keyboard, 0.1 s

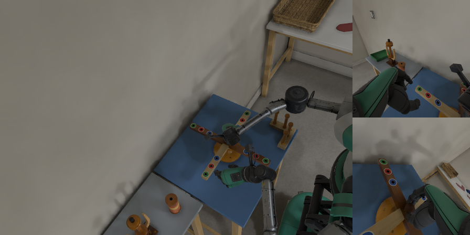R 64 1286 790, 0 100 1, 4 -1 100, 20, tips 9 28 123, 24 62 125, 7 65 126, -10 43 56, -22 42 51. L 30 1168 572, -21 77 61, 94 0 33, 28, tips 16 -17 125, 16 -77 126, 7 -43 74, -10 -40 66, -21 -39 59. Base. Camera 1401, -12 80 59, 99 15 0

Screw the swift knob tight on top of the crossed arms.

R> x15
